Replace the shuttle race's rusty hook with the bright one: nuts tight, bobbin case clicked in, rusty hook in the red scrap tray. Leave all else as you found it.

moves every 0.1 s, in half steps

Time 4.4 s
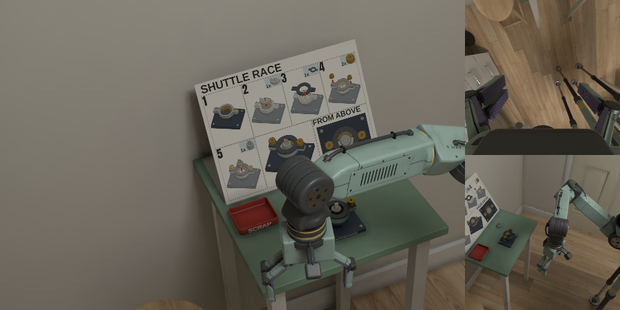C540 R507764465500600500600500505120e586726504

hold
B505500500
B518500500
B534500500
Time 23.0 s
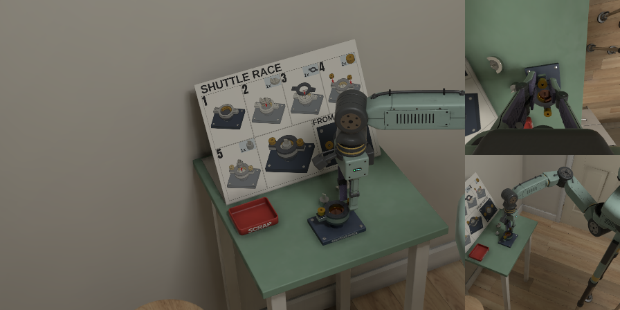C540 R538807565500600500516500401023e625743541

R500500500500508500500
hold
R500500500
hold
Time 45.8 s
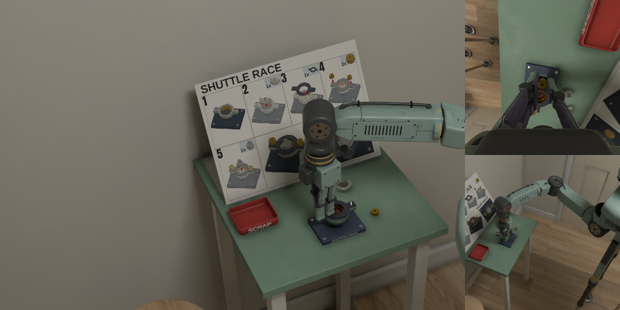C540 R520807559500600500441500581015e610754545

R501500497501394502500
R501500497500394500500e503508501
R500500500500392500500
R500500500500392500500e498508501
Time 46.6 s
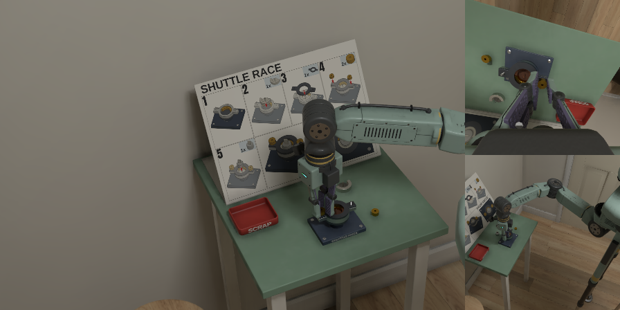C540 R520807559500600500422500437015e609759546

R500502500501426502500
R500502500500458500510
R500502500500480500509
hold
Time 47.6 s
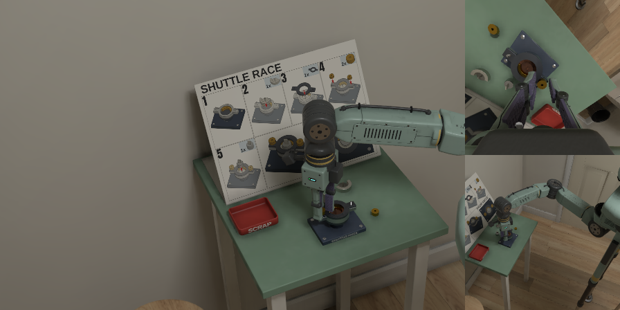C540 R520807559500600500453500412024e609759546

R500498500500592500500
R500500500500610500500e502490499
R500500500500612500500
R500500500500612500500e502490499
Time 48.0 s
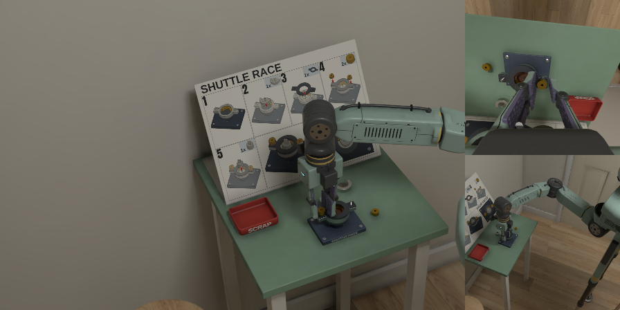C540 R520807559500600500405500468024e609758546

R500500500500612500500
R501500502500610500500e503486498
R500500500500610500500
R500500500500610500500e503488498
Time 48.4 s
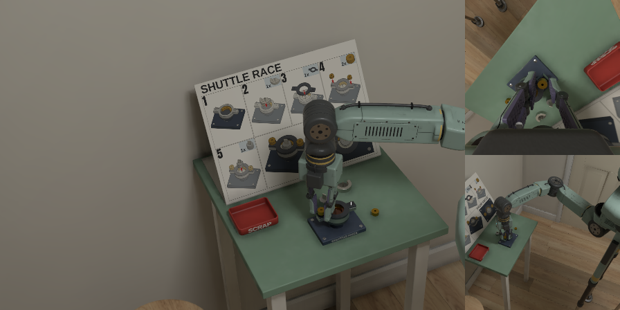C540 R521807559500600500413500550024e610755545

R499500498500610500500
R500500500500610500500e499486498
R500500500500610500500
R500500500498610501500e501484497
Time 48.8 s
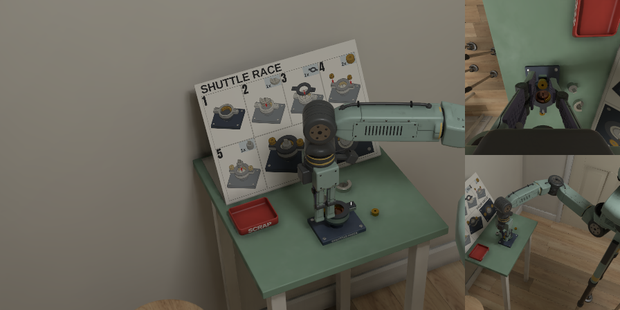C540 R521807559500600501479499598024e610753545

R500500500498610501500
R501498502500608500500e501486497
R500500500500608500500
R500500500500610500500e498482497
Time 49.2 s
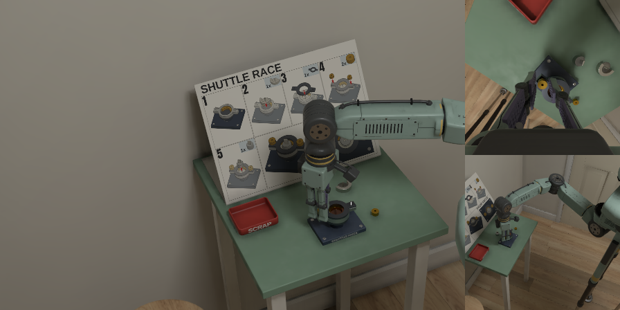C540 R521807559500600500557500582024e610750545

R500500500500612500500
R500500500500610500500e500480496
R499500498498612501500
R500498500498612501500e501478495
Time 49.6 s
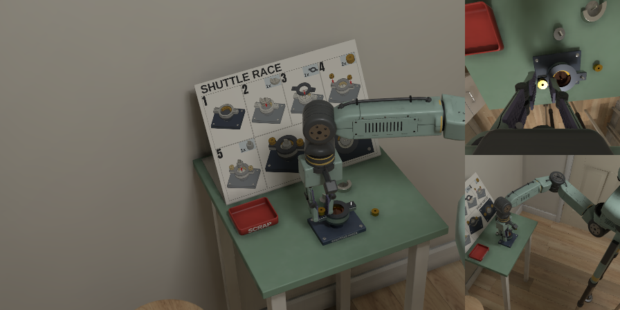C540 R520807559500600500599500511024e610746544

R500500500500610500500
R500500500500610500500e499478494
R500500500500610500500
R500500500500608500500e498476492
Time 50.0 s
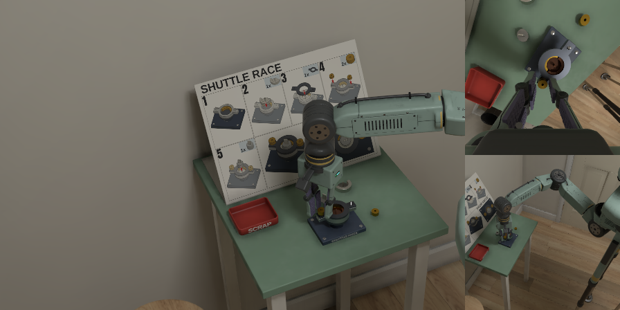C540 R520807559500600500575500434024e609741542

R500500500500606500500
R500500500498574501500
R500500500500544500483e500488496
R500500500500522500500
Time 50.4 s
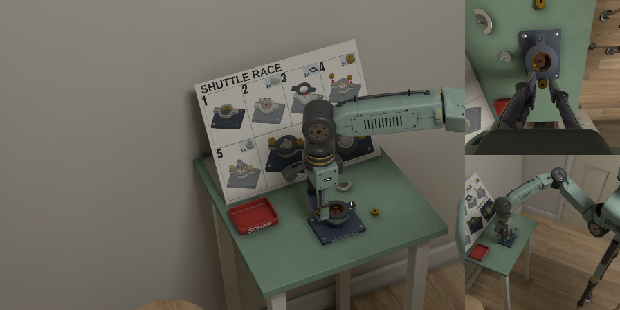C540 R521807559500600500526500403024e609737541

R500500500500508500500
hold
R502500499
hold
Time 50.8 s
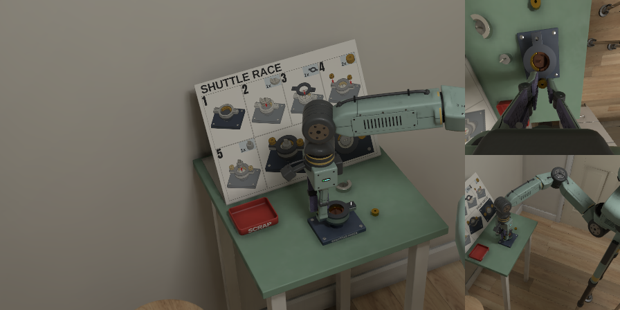C540 R520807559500600500522500403016e609737541

hold
hold
hold
R502500499500452500500
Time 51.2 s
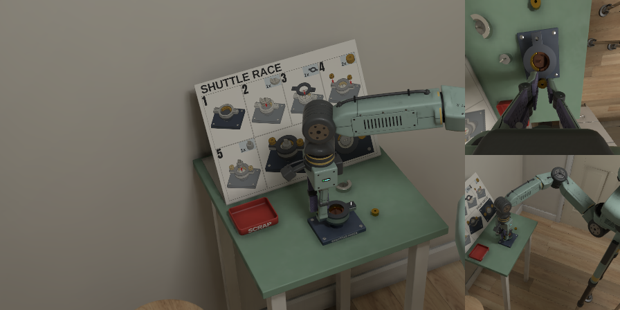C540 R520807559500600500522500403016e609737541

R502500499500406500500e504520507
R502500499500392500500
R500500500500388500500e504522507
R501500502500388500500
